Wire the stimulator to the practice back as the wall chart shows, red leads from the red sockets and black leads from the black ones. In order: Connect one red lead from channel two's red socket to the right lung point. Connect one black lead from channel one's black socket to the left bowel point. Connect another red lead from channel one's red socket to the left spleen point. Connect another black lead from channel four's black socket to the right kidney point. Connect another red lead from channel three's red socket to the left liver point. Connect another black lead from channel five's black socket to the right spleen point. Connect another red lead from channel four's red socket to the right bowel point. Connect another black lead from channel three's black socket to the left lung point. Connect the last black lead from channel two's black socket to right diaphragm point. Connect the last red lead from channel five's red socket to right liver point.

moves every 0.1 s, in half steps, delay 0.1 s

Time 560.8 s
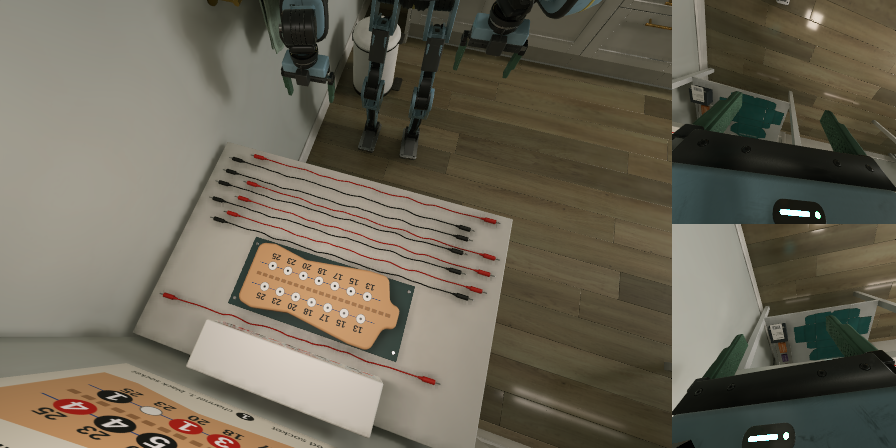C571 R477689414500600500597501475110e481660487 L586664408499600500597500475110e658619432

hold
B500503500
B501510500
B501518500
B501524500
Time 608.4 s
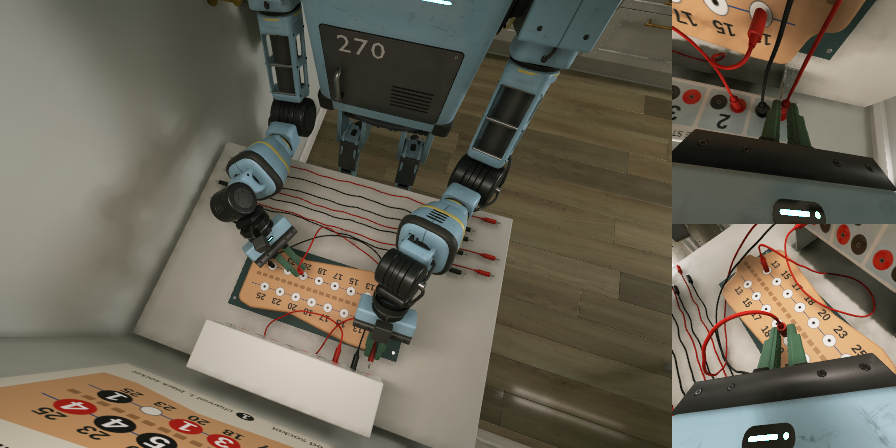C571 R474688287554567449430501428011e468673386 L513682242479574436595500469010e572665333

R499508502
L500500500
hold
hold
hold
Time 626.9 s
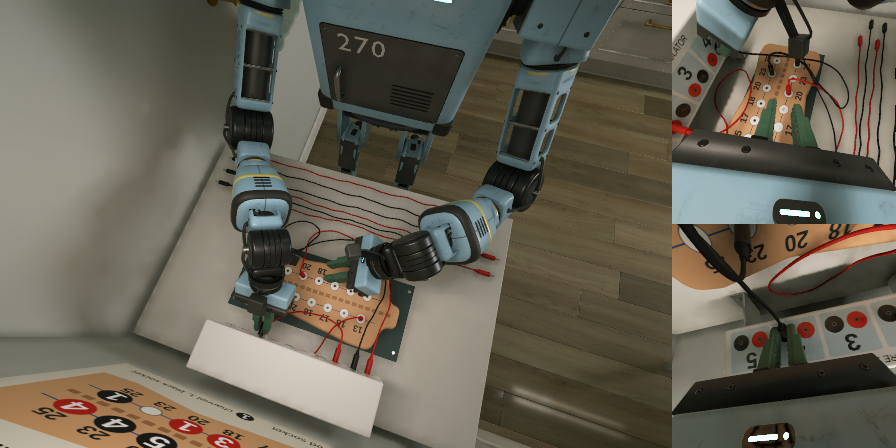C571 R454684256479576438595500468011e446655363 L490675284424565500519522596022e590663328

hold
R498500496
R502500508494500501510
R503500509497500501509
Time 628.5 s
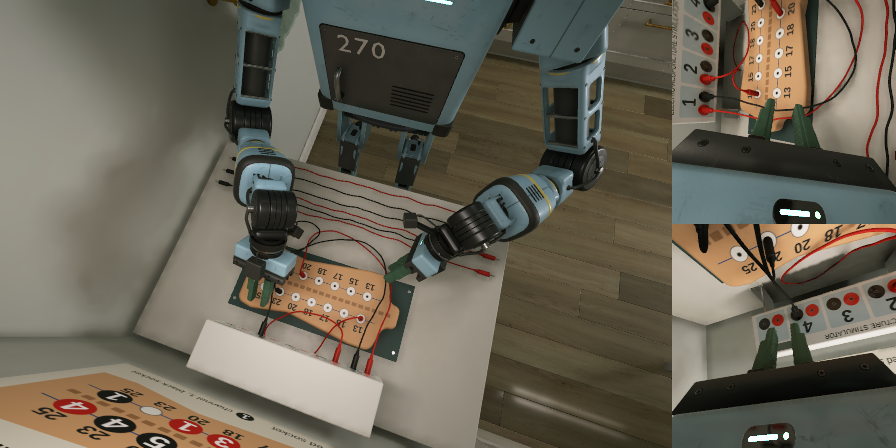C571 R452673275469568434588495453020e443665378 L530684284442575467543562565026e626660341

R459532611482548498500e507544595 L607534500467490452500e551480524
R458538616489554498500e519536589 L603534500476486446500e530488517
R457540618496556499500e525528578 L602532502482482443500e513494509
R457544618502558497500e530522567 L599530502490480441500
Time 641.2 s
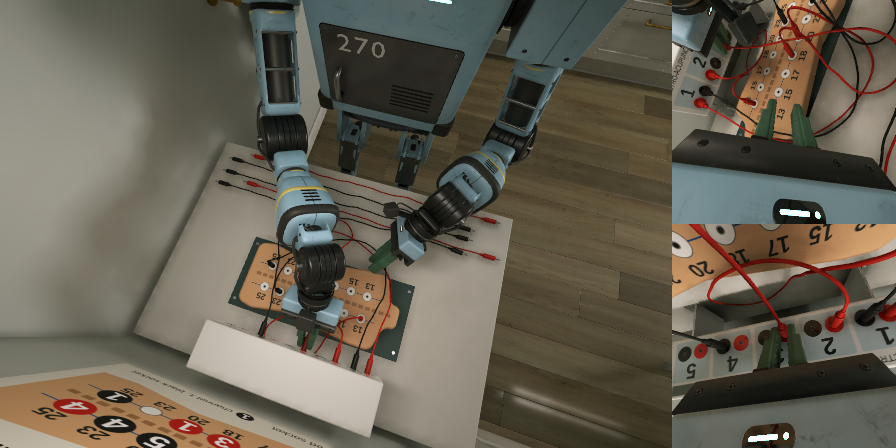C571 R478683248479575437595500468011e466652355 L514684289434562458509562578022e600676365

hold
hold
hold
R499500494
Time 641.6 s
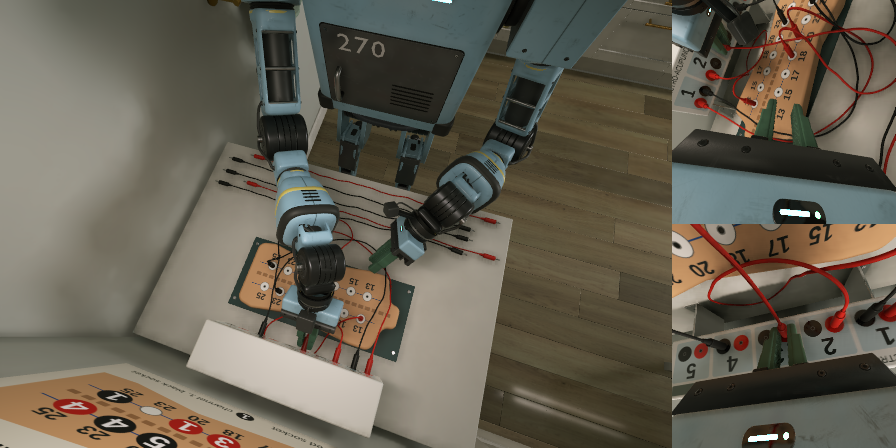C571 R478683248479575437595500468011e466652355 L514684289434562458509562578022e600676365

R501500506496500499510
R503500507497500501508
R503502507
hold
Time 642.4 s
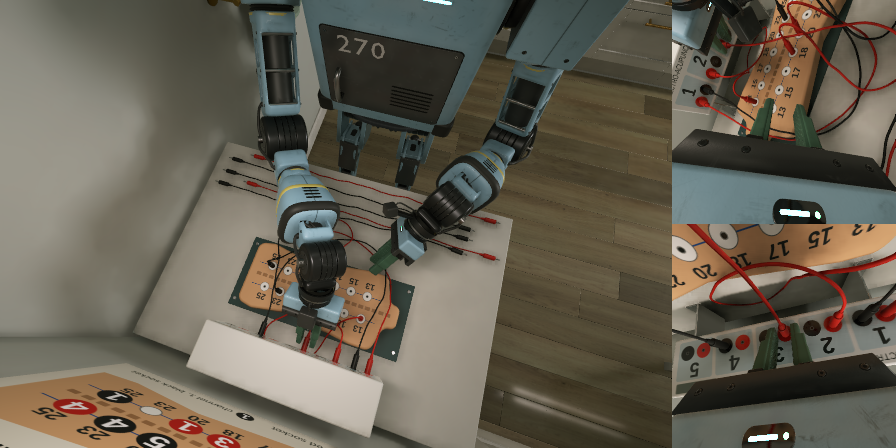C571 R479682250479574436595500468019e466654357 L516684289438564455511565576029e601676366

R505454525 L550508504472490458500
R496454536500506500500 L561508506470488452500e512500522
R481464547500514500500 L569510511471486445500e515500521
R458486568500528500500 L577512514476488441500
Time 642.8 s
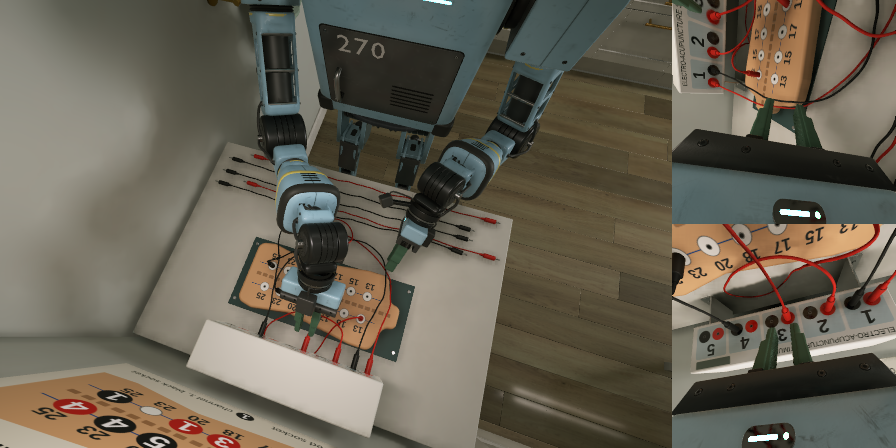C571 R477672258476574437593500464019e465657360 L529687291467569436530572562029e604676371

R439506589500540500503 L585514517483490439500
R428520603502544501500 L590518523495494437500
R425524608502546501500e484540566 L592524527507496438500e522494493
R425528608502548501500e482536567 L588528526518498440500e518494480
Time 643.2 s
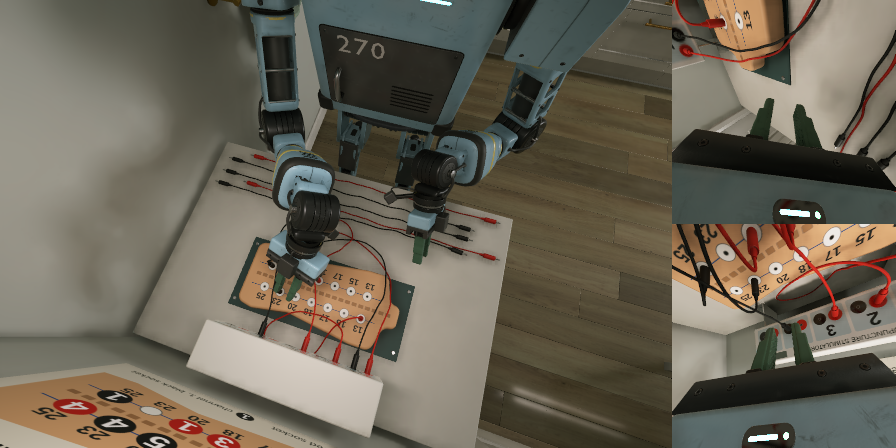C571 R463675279458574448577500437022e462667374 L548691295503573432558555561029e608675372

R425530608502548501500e487532568 L583530523525502440500
R425532611500548500500e490530570 L575532520527504441500
R426532610500548500500e490526570 L567530518526504445500e491502499
R428534611502548501500e517524573 L549522513522504459500e478508519
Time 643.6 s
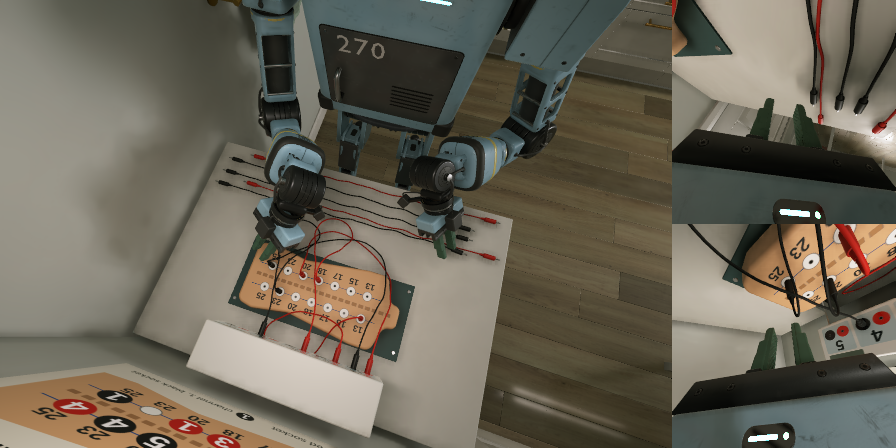C571 R447682303443574466550499414022e459673389 L565697300535576445574513566029e610675369

R428534611502548501500e558522576 L530514510515502474500e479506522
R430540612502548501500e573518574 L516508505506500487500e487504513
R431540613502548501500e546512566
R431540613502548501500e530506560
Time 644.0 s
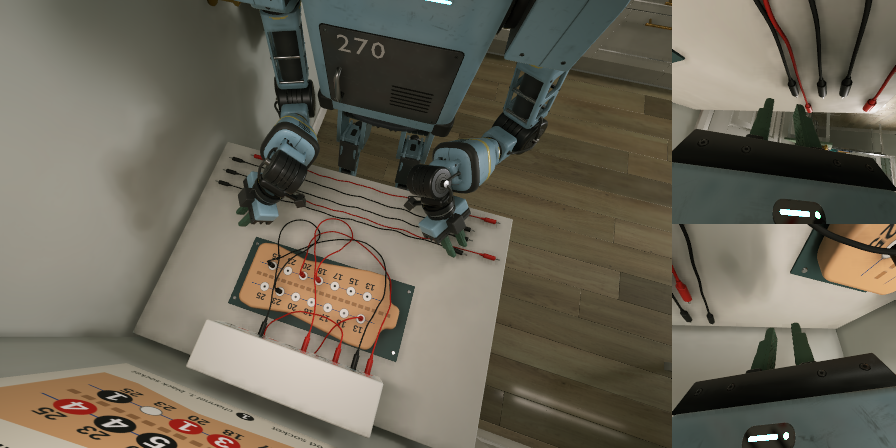C571 R431690328435575489517500401022e470677405 L569699301544574449576500565029e607676372

R432538608500546500500e527502551 L497498498500500500500
R437540604500544500500e525500542
R444538597502542501500
R459524571502530501500
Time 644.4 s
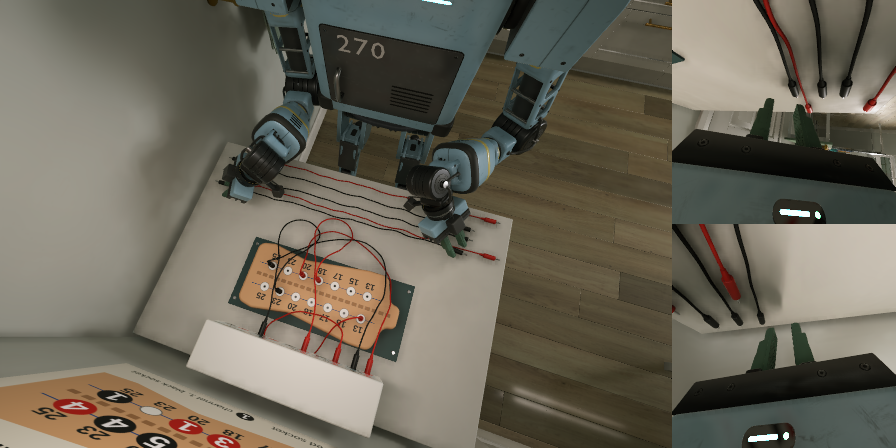C571 R417698350435575511483500401022e475678415 L569699301544574449576500565029e607676372

R473516545502518501500
R489508521500510500500
hold
hold
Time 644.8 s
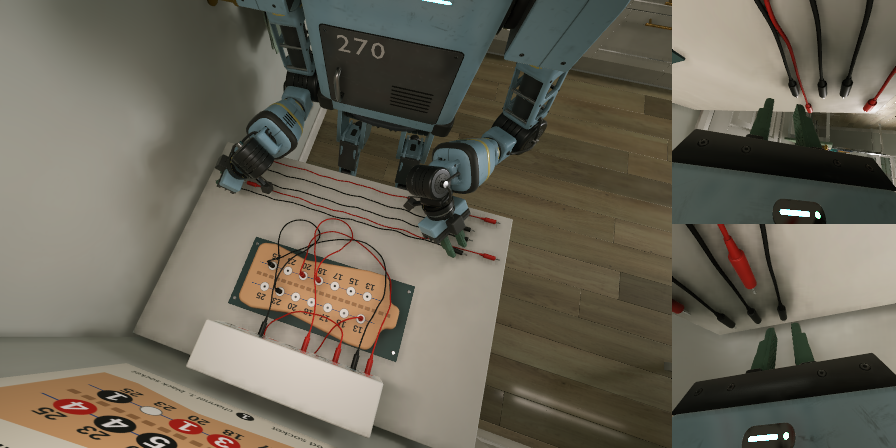C571 R414700356436575517474500403022e475677417 L569699301544574449576500565029e607676372

hold
R497508498 L502508501e501500510
R492518497 L504518501e497502519
R492526497501500503500 L506528499500502500500e493502526
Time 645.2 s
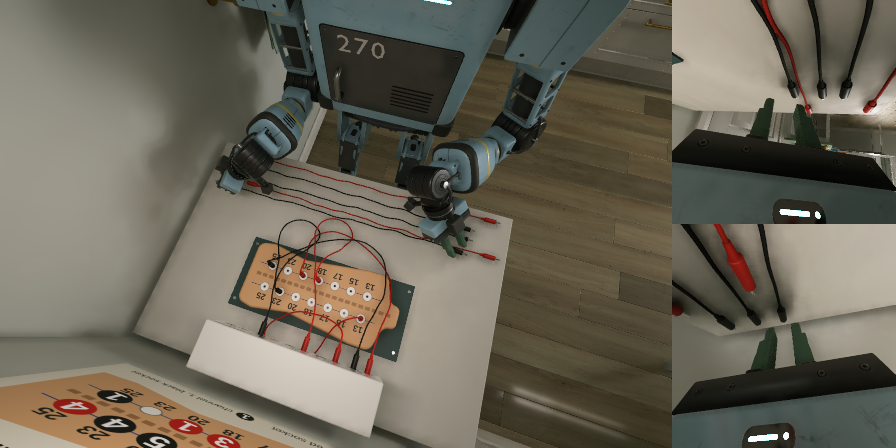C571 R413702356436575517474500403022e475677417 L569701301544574449576500565029e606676374

R494530498 L506532499e496502521
R497524498 L499520497
R498520499 L495512497
R500510500 L494506494
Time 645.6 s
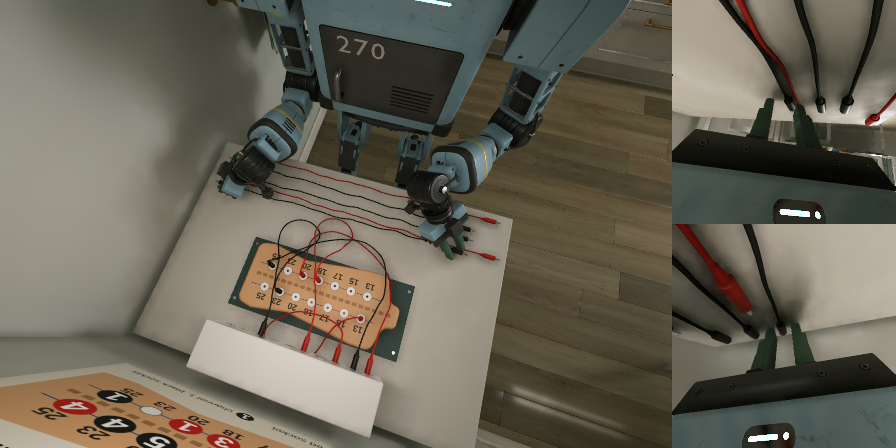C571 R412707356435574517474500403022e474678418 L570706300544574449576500565029e605676376

R500504500 L496506495
L497508498
L498508499
L498508499
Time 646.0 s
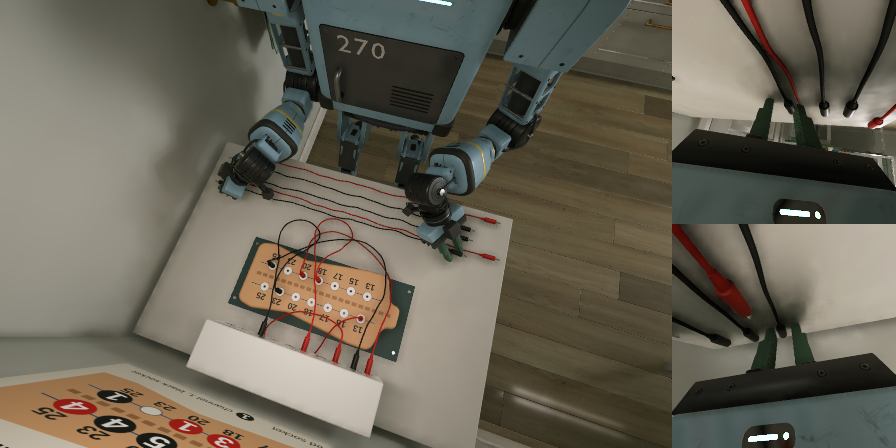C571 R412707356435574517474500403022e474678418 L569707300544574449576500565029e605676376

hold
hold
hold
hold
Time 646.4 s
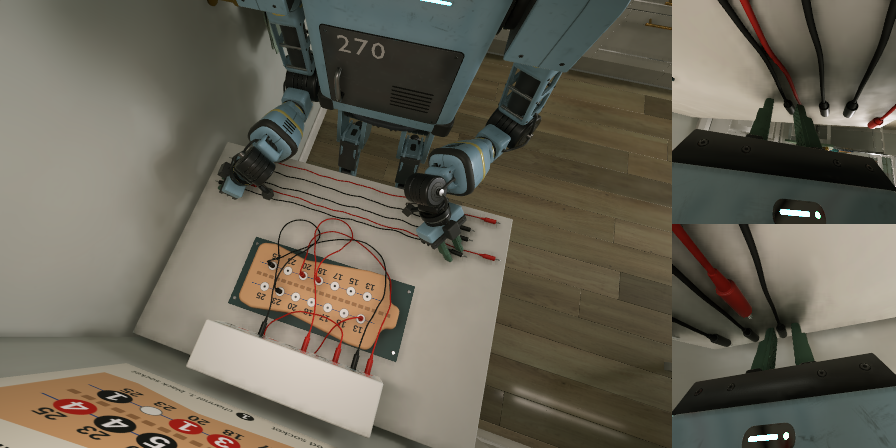C571 R412707356435574517474500403022e475678418 L569707300544574449576499565029e604676376

hold
hold
hold
R500504500501500498478 L498506499501500503471
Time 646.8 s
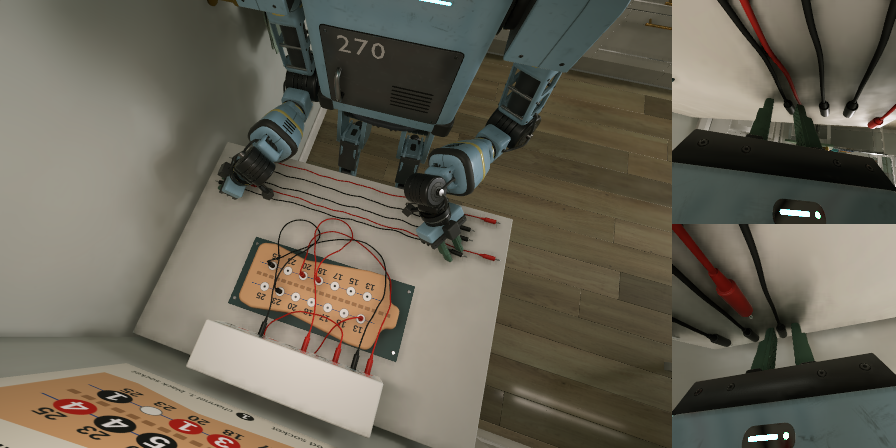C571 R412707356435574517474500403022e475678418 L569707300544574449576499565029e604676376

hold
hold
hold
hold
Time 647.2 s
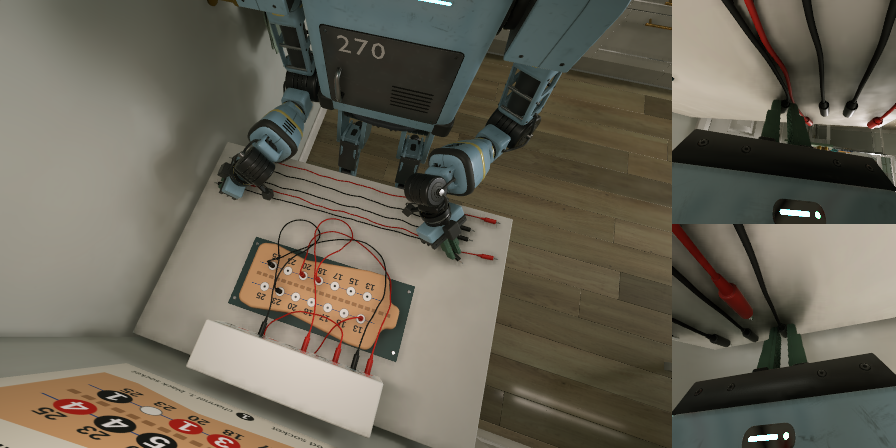C571 R412707355435574517475499403011e474678418 L569707300544574449576499565011e604676376

hold
R502500501 L498504499
R502492501501498498500 L497496498
R504478483500490500500 L486484496495500508500
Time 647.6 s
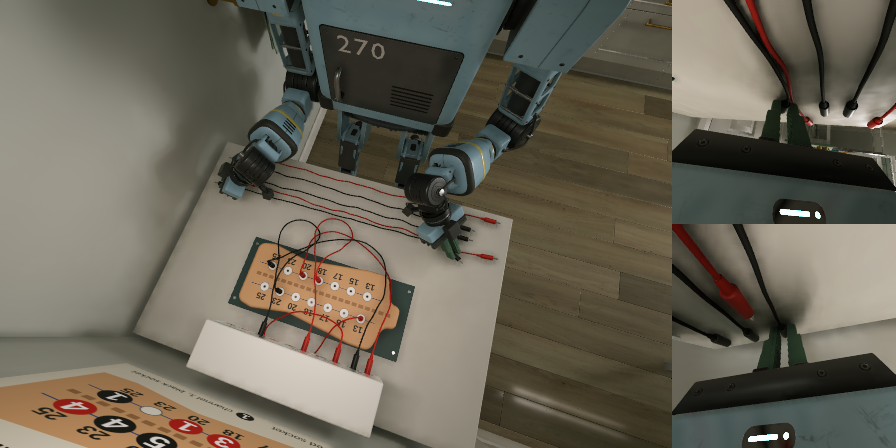C571 R412707356435574517475500403011e475678418 L569706300544574449576499565011e604676376

R507462457499478502500 L470470490484498518500
R514454423500464500500 L452466483474498529500
R522452393500448500500e466500464 L431466474466498542500
R529452375500438500500e458498458 L419466471462502551500
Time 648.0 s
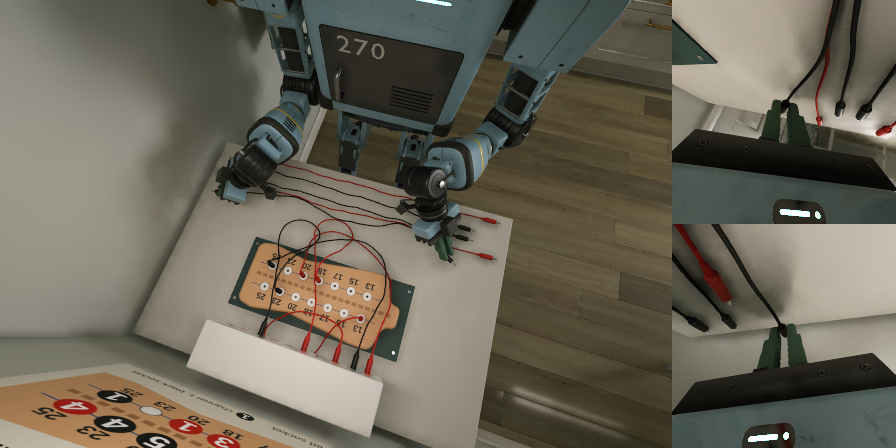C571 R416697340433574499502500400011e470678412 L559699296529572436572528564011e602677378

R533452369500434500500e460496452 L413464469466506556500
R537454369500434500500e461492446 L413464469472508561500
R542456370500432500500e461490443 L411462468479512562500
R547456373500432500500e460486441 L412462467486516562500
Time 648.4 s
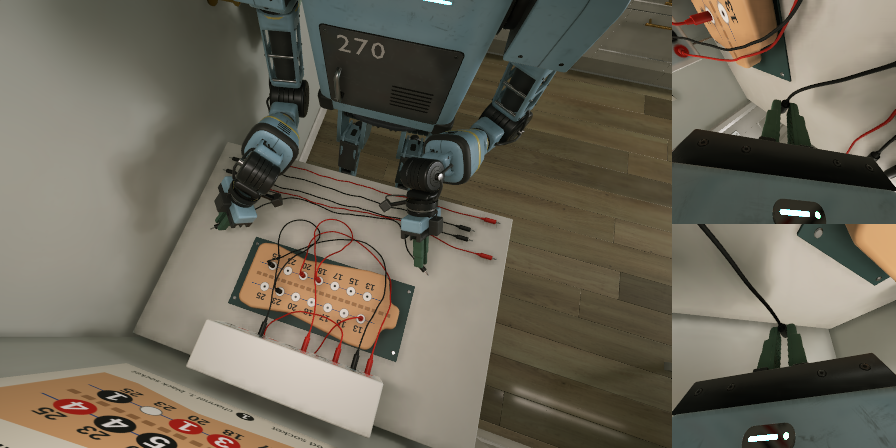C571 R424687311441574467550501413011e461676400 L539691289494561421553569550011e600677380

R553458375499432497500e459480438 L414462468496520564500
R556458377499432497500e462476434 L415462469506524564500e511498454
R560462382498432499500 L418462468515524562500e512498438
R552478395498442499500 L417466470522524557500e505496427
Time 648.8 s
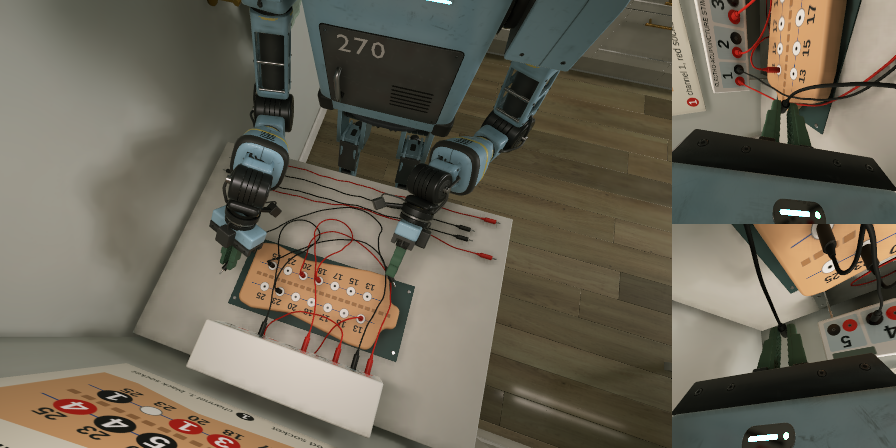C571 R436678285465574442586501449011e453671386 L520683282455551427522586546011e601677371

R533498412498458499500 L416464472532526554500
R516520432500474500500 L417466474540524548500
R501536451 L417470477549520542500
R494534470499498497500 L415474480555514533500
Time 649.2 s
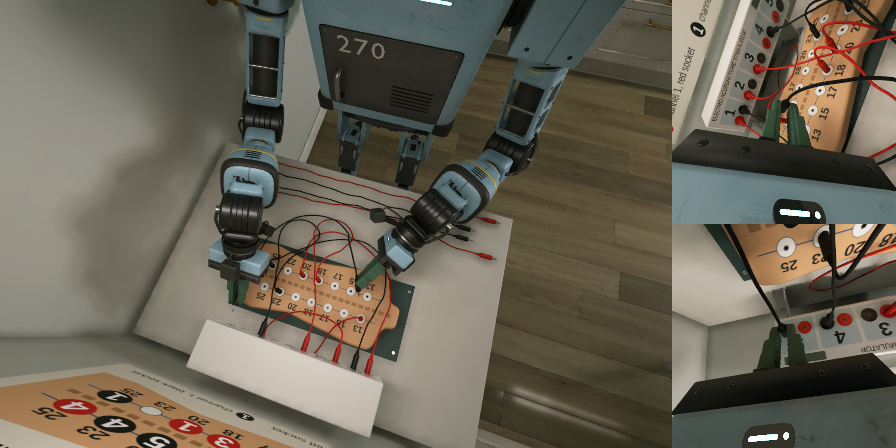C571 R440681269478574436595502469011e450666376 L502675277427547451501573568011e597674353

R494520484 L413478484560508525500e425480428
R496508495 L411484490563502513500e411474435
L413490494564496501500e398466443
L417496496562490493500e396460454
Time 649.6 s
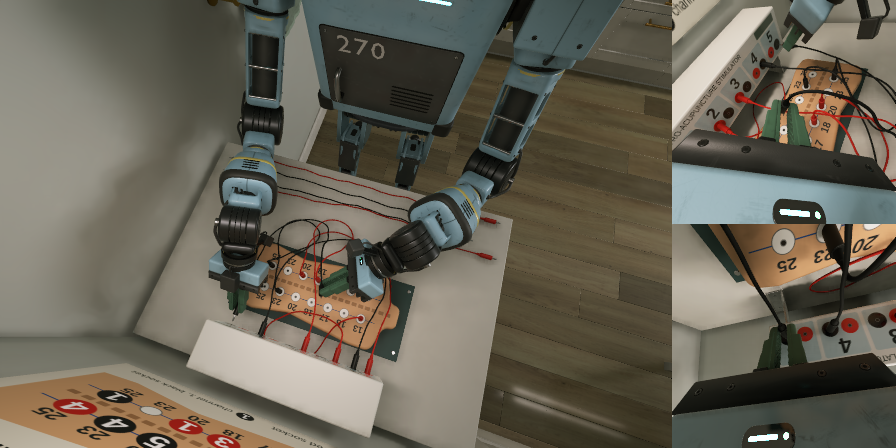C571 R440683267479574436595500469011e450666375 L482671274420555477496533594011e577669338

L425504499556484487500e404458461
L442522501542486487500
L466544501525492490500
L486560500512496496500
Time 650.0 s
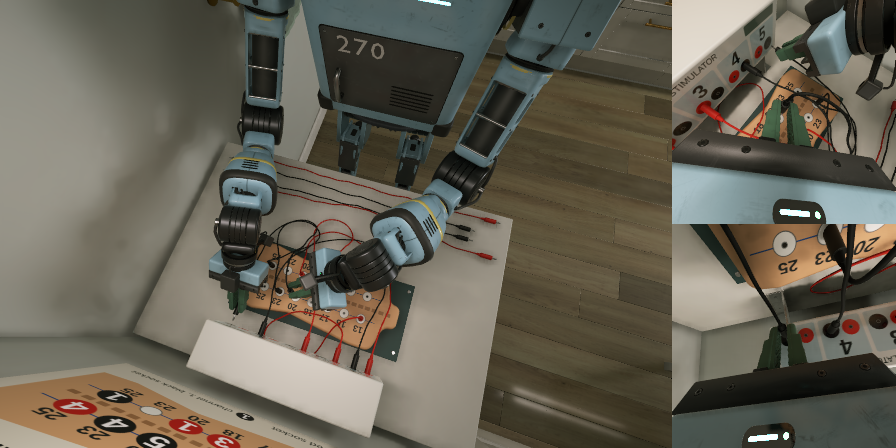C571 R440684267479574436595500469011e450666375 L469676274427567490488501599011e561662333

L497568501
L502560501500498500500
L500540500
L499522502
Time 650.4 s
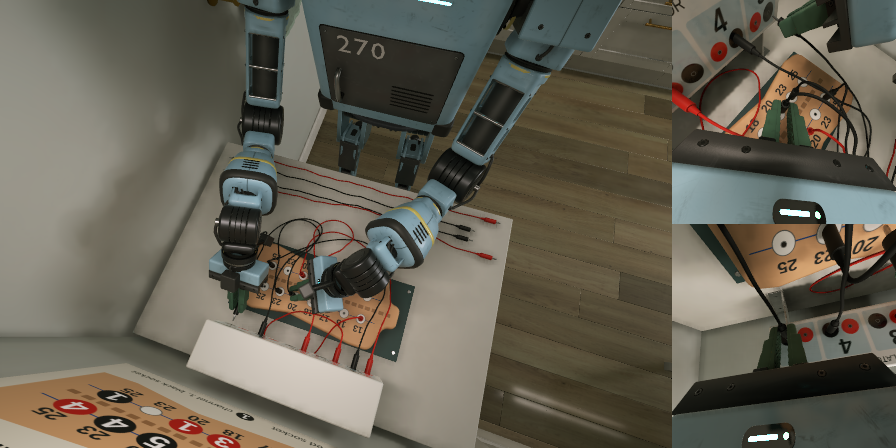C571 R440684267479574436595500469011e450666375 L469688274427568490487500599011e561663335

L500510500
L500502500
hold
hold
R499500497 L503502499499500504500
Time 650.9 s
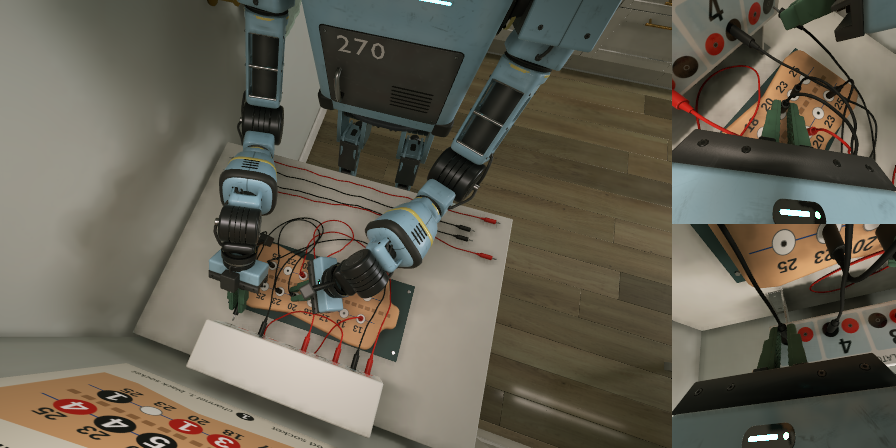C571 R440683267479574436595500469011e450666375 L469690274427568490487500599011e561663336

R499498494 L503504499497500508500
R497498491 L503510499
R496498488 L500512500
R495500485 L500518500
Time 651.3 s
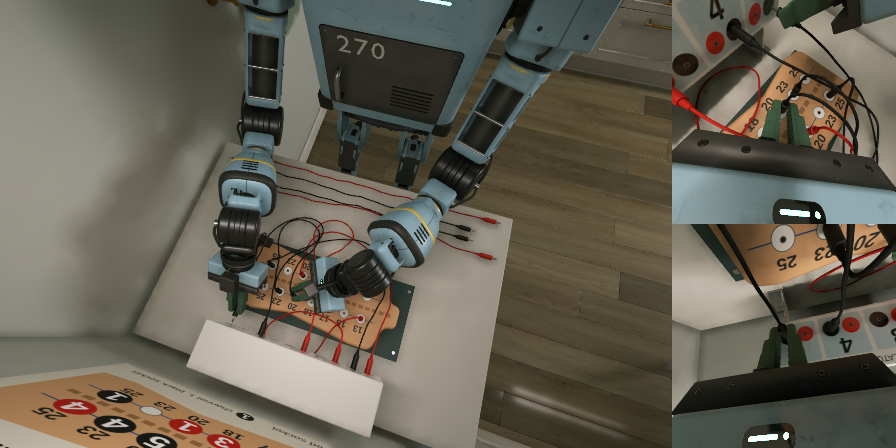C571 R439683265479574436595500469011e450665374 L469691274424565489487501599011e562664337

R495502485 L499520502
L499520502
R497500493
hold
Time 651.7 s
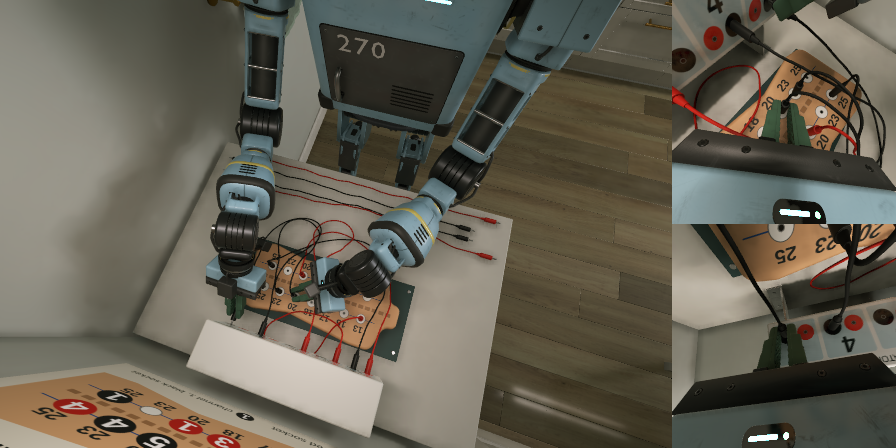C571 R439683264479574437595500468011e450664372 L469692273424564489487501599011e562664337

hold
L499506502
L499500502
L499492502
L499484502
hold
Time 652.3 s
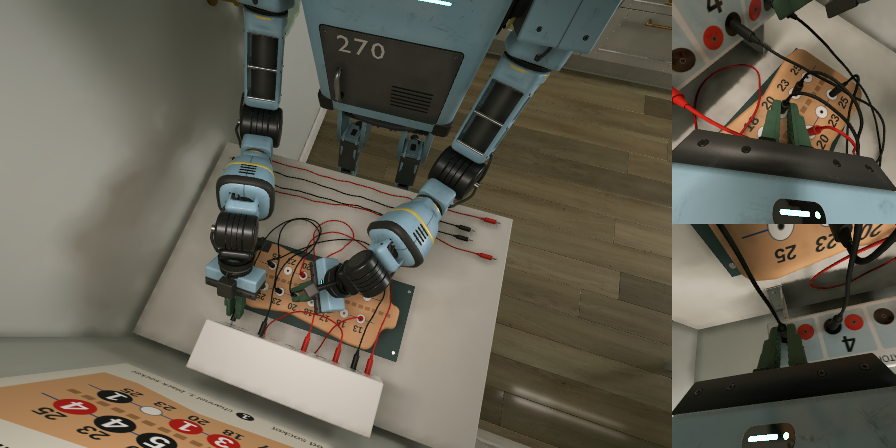C571 R438683263479574436595500469011e450664372 L469692274425565489486501599011e562664337

L498486499501502503500
R499500497 L500498500
hold
hold
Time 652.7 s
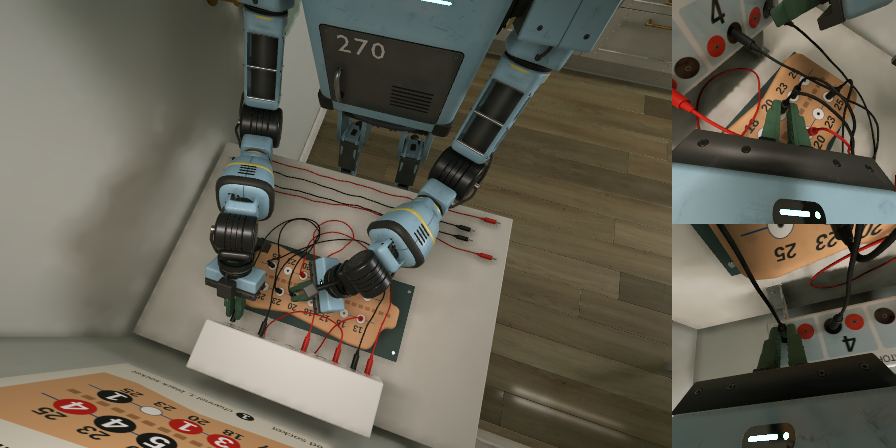C571 R438683263479574436595500469011e450664372 L469690274424565490487500599011e561664337

hold
L501506498
L501510498
L501514498
L500516500
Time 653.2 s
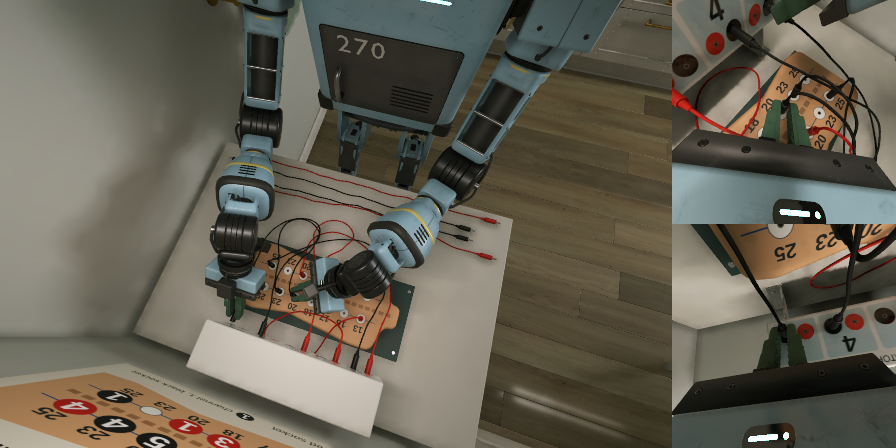C571 R438683263479574436595500469011e450664372 L469691273424564490487500599011e562664337

L500520500
L500524500
L500520500
hold
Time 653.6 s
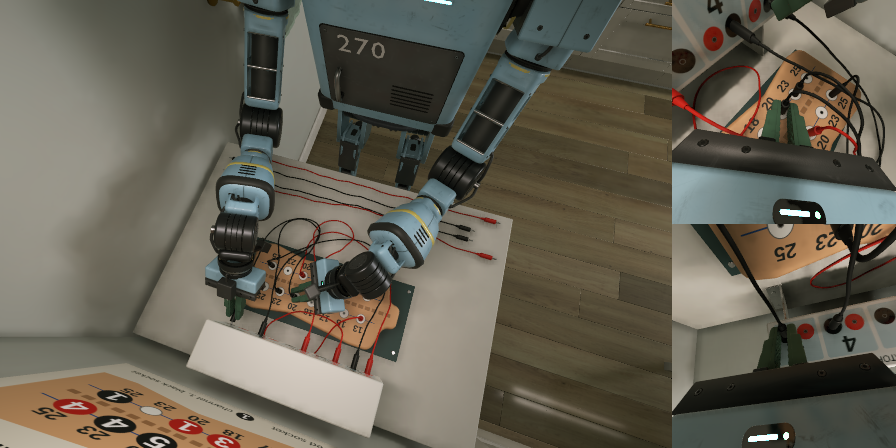C571 R438683263479574436595500469011e450664372 L469692273423563490487501599011e561664337

hold
L500510500
L500502500
L499494502
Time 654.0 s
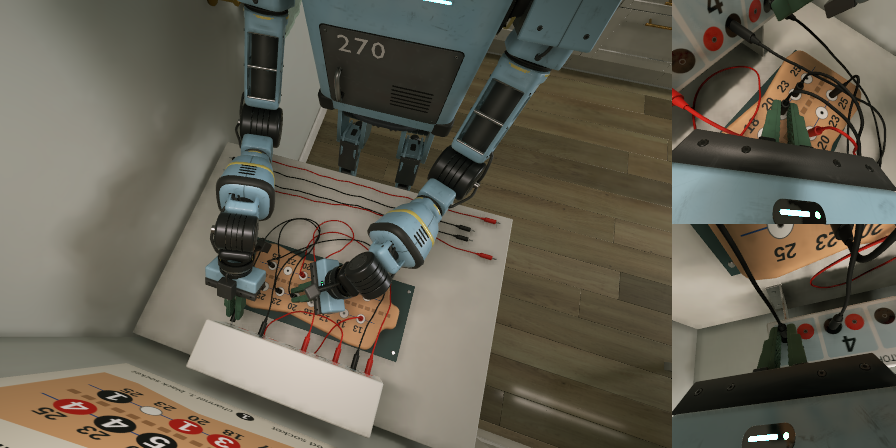C571 R438683263479574436595500469011e450664372 L469692273424564490487500599011e561664337

L499486502
Le504496493
L500486500
L500490500
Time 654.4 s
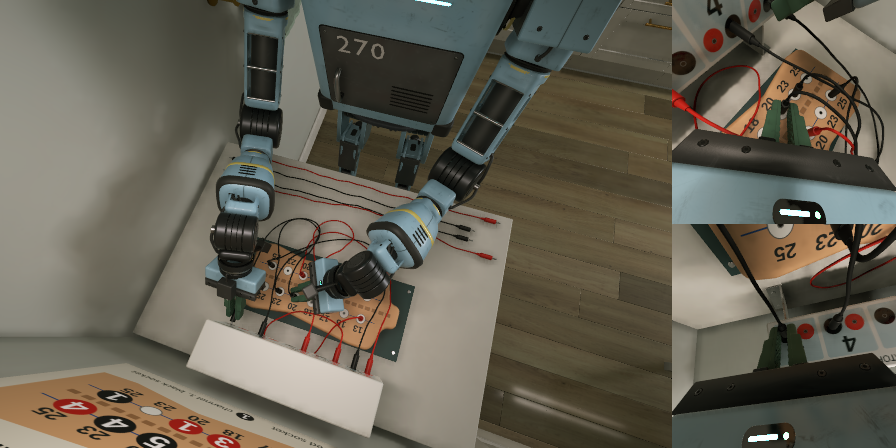C571 R438683263479574437595500469011e450664372 L469690273424565490487500599011e562664336

hold
hold
hold
L501504498
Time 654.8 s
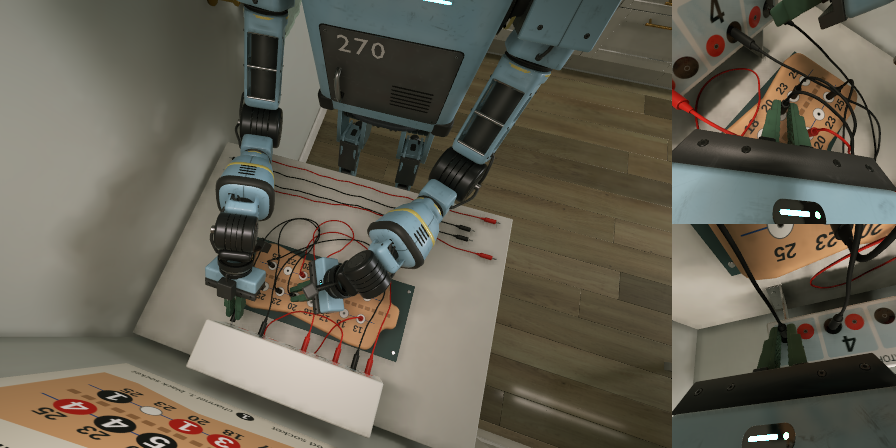C571 R438683263479574436595500469011e450664372 L469690273424564490487500599011e562664336

L501506498
L500504500
hold
hold
R497500493
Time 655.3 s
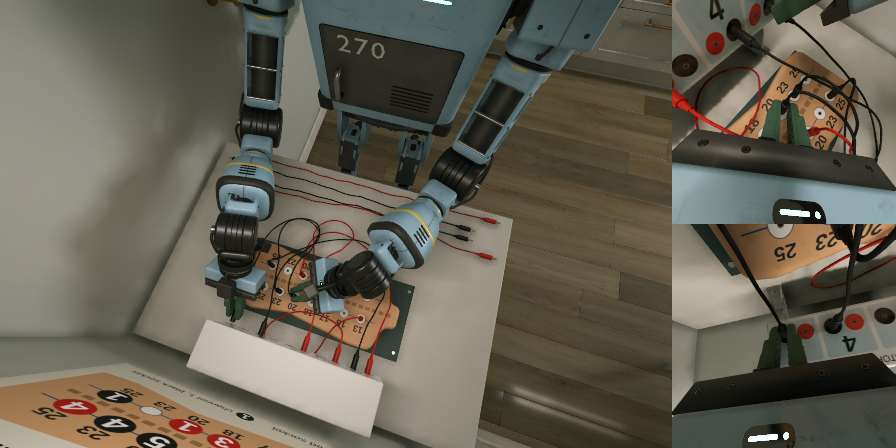C571 R438683263479574436595500469011e450664372 L469691273424565490487500599011e562664336

R495500485
R494498480
R493498478496500502500
hold
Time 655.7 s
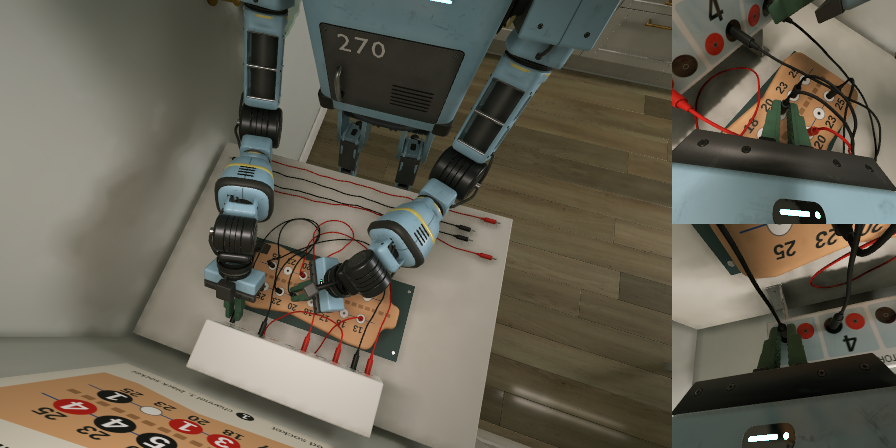C571 R438683262479575437595501468011e450663371 L469690274424564490487501599011e562664336

R495498482494500501500
R495498485
R494498484
R495498482497500501500
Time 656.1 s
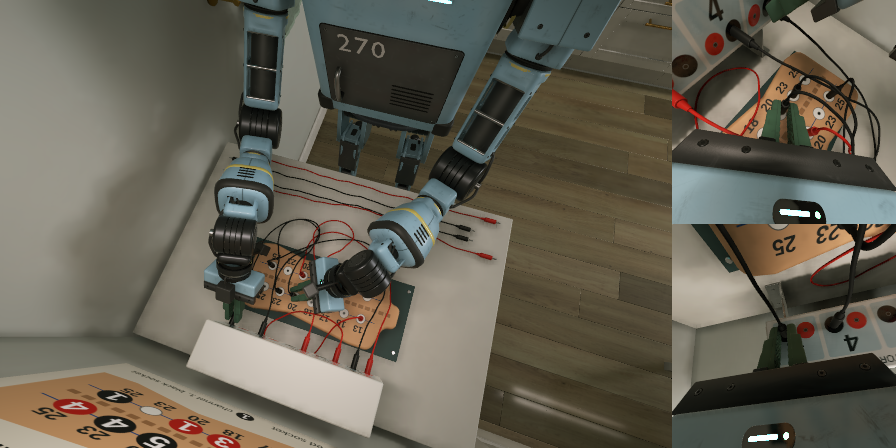C571 R438683262479574437595501468011e450662370 L469690274424564490487501599011e562664336

hold
R495498482497500501500
hold
hold
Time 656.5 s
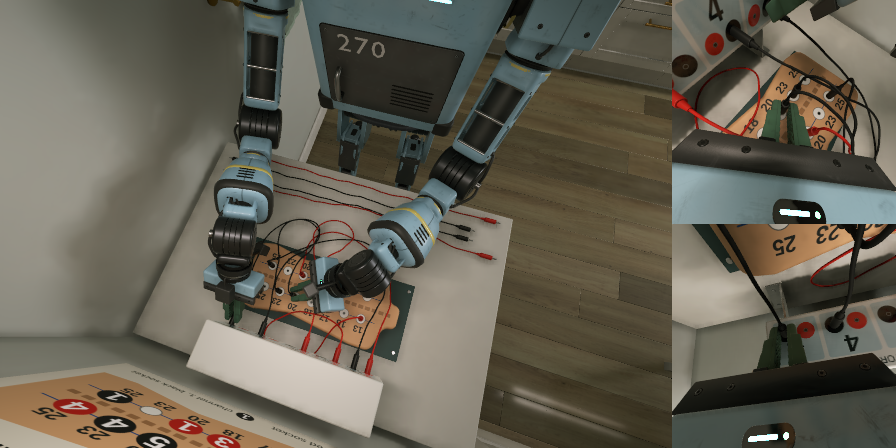C571 R438683262479575438595501468011e450662370 L469690274424564490487501599011e562664336

L499504497502500501500
L499506497
L498512496
L498518496
L498522499503500499500
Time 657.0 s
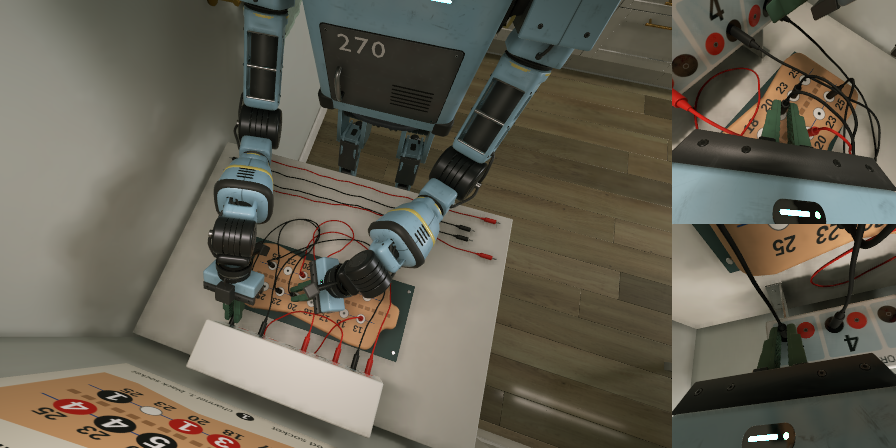C571 R438683262479575438595501468011e450662370 L469691273424564490487501599011e562664336

L498526499
hold
hold
L500510500
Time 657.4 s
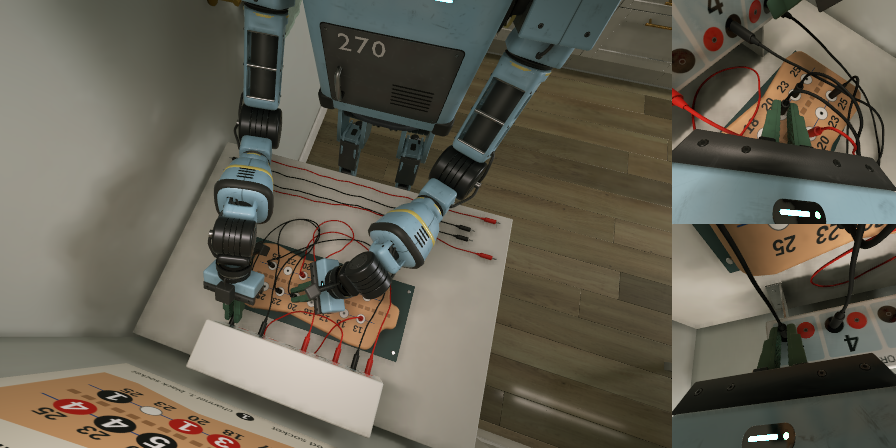C571 R438683262479575438595501468011e450662370 L469692273423563490487500599011e562664336

L501502498502500497500
L498498499503500499500
L497496498501500503500
hold
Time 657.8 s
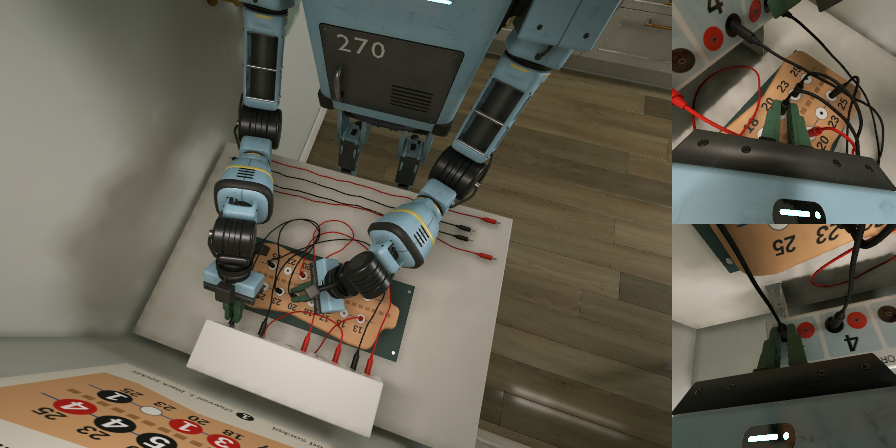C571 R438683262479575438595501468011e450662370 L469692273423563490487500599011e562664337

hold
L497498498
L501506498501500506500
L504518498500500507500
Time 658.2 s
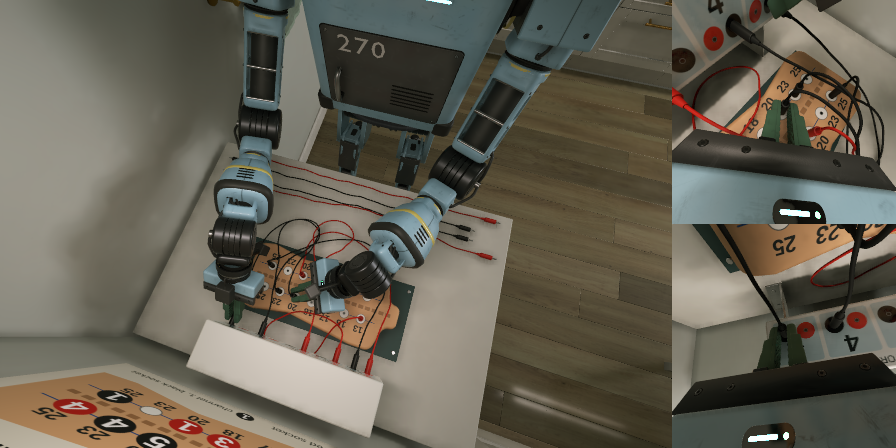C571 R438683262479575438595501468011e450662370 L469692273422562489487500599011e562664337

L504526498
L504532498502500497500
L504534498503500492500
L506534499504500491500
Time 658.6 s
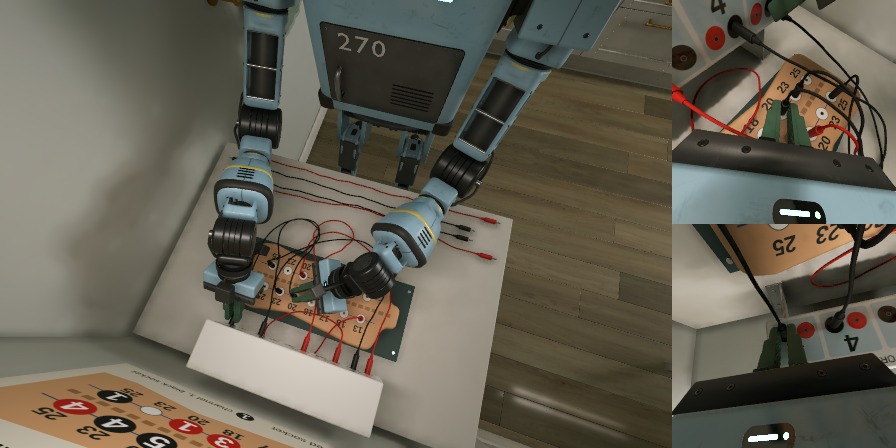C571 R438683262479575438595501468011e450662370 L469693273420558489487501599011e563665338

hold
L506532499503500492500
L506530499502500494500
hold
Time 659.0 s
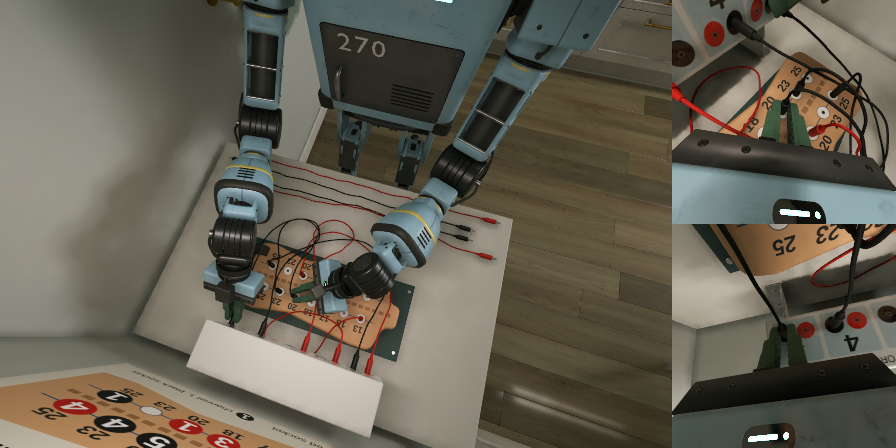C571 R438683261479575438595501468011e450662370 L469694273420558489486501599011e563665338

hold
R498498496 L503514499
R503500507494500501510 L501504498503500492510
R503500509497500501508 L501502498502500494508
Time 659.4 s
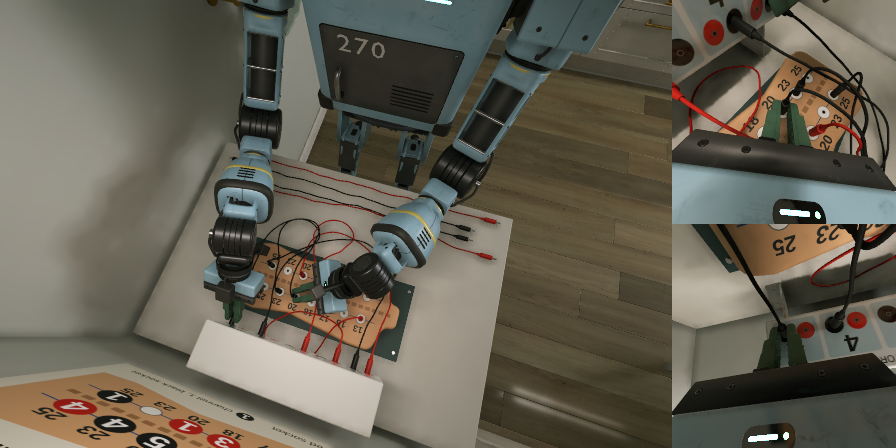C571 R438684262478574436595500468013e450663371 L469694273421560489487500599013e563665338

hold
hold
R501500503 L503500499
R501496506 L507496500
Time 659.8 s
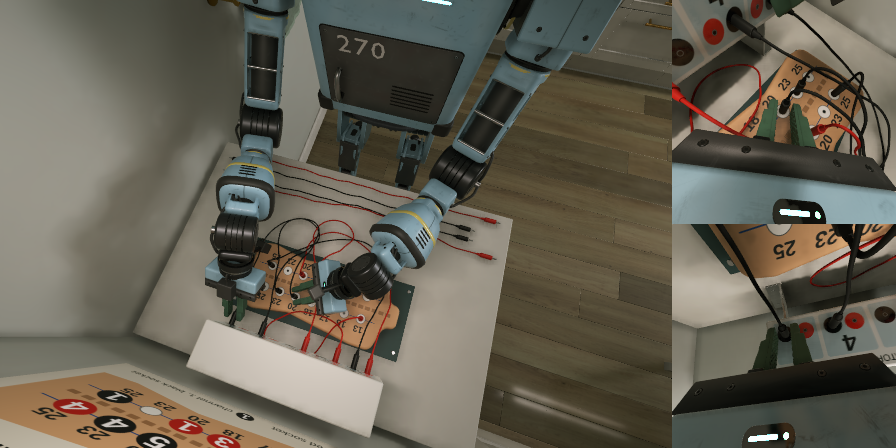C571 R438683263478574436595500468019e450664372 L469694273421561489486500599019e562665338

R503486509 L513486502
R506468516 L519470503
R507454522 L524456504
R508454529504506501500 L527446503
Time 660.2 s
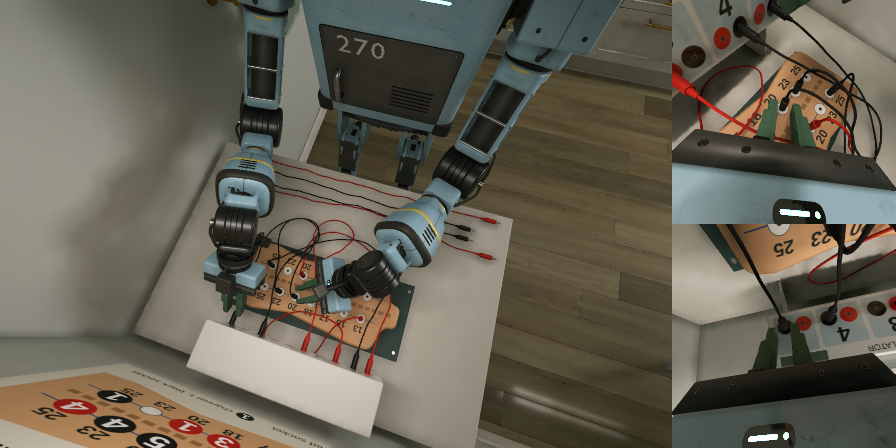C571 R440676266478574436595500468019e450664373 L473687274422561489486500599019e565666338

R509464534511514502500 L528444504496502499500
R512482541518528505500 L548454510483510501500
R511500553525542509503 L572468518471518500507
R510512561527550513500 L595484523459524497500e600524519
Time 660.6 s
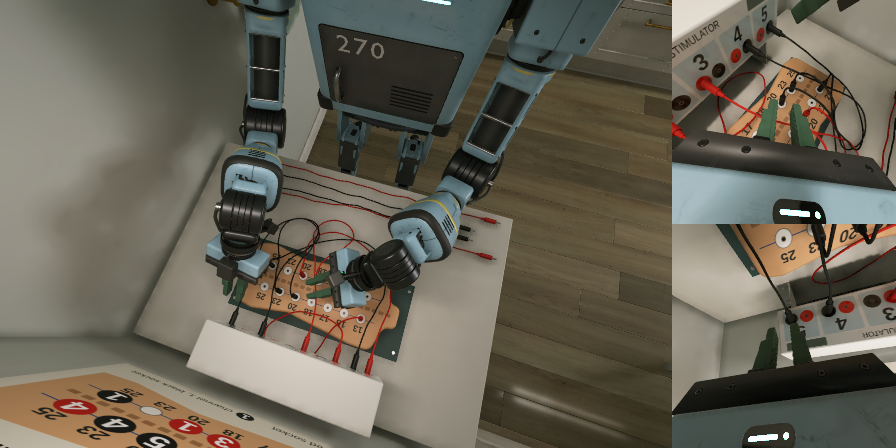C571 R441672276464580451586509450022e455664370 L484677276421560487493513599025e575669340

R510520566525554516500 L607496529449526493500e618520527
R505528570517558521500 L612508530447522487500e622514539
R500534574510558525500e543512511 L611516527444516480500e620506547
R493538577499556528500e550522530 L611526524445508474500
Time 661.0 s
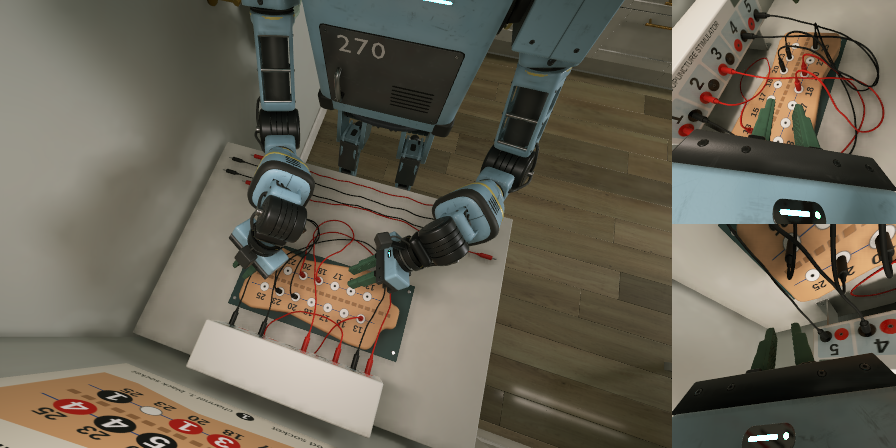C571 R442677291438577483556527422022e464665370 L508678282424560475512551585026e601672348

R489542579490554527500e547528545 L609534523450502467500
R485546586479550525500e530532560 L604536520454496461500
R479550594473546523500 L601540518460492455500
R477548605471542515500e501534587 L601542518466488449500
